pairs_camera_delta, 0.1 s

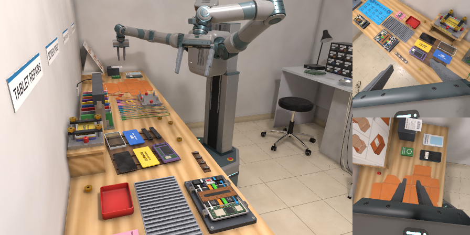R -465 -500 2212, -10 74 66, 96 -10 26, 34. L 67 -199 1142, -21 98 -6, -90 -17 39, 128. Base. Camera 1361, 1 -92 -39

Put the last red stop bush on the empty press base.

R: position x=+0 y=+0 z=+0 rotation rx=+0.1 ry=+0.0 rz=+0.0 | L: position x=+0 y=+0 z=+0 rotation rx=+0.1 ry=+0.0 rz=+0.0 | base forward=-2 left=-24 turn_left=+0.6
